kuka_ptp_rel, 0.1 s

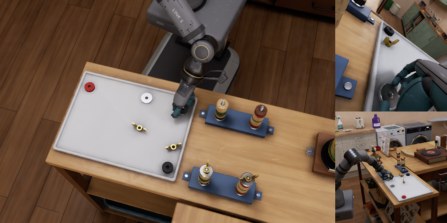R joints 28 40 73 116 -91 60 107, 473 193 7, 4 4 -100, 97 -24 3, 19, tips 14 18 90, 14 61 91, 5 37 57. Torso joints 472. Base. Camera 920 394 1107, -35 -20 -92, -45 89 -2

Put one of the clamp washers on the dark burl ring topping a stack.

PTP_REL {A1 0.11, A2 -0.83, A3 1.35, A4 -1.01, A5 1.95, A6 0.74, A7 -1.63}
GRIP(3.8)
